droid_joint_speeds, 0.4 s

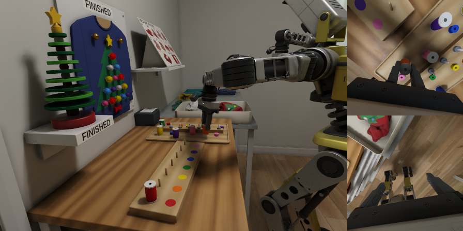R joints 115 48 -86 126 -63 98 -99, 307 -151 245, 0 0 -100, 0 -100 0, 110. L joints 100 88 -110 122 -102 84 -72, 332 400 62, 3 12 -99, 96 -29 0, 26. Torso joints 380. Base. Camera -279 989 356, 80 -54 -27, -57 -82 -5

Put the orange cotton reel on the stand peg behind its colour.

[0.00, 0.00, 0.00, 0.00, 0.00, 0.00, 0.00, 0.00, 0.28, 0.63, 0.02, -0.12, -0.02, 0.22, -0.77, 0.82, 0.001, 0.000, 0.000, 0.000]
